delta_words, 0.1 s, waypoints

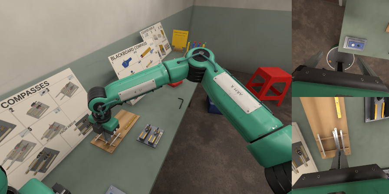R -162 527 397, -1 100 0, 89 1 -46, 4. L -167 342 41, 0 100 0, 46 0 89, 110. Base. Camera 579, 0 61 79, 100 0 0

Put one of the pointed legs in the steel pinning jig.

R right 66 up 4 near 14 tipaway 0 close 4 L right 0 tipaway 0 B501500500
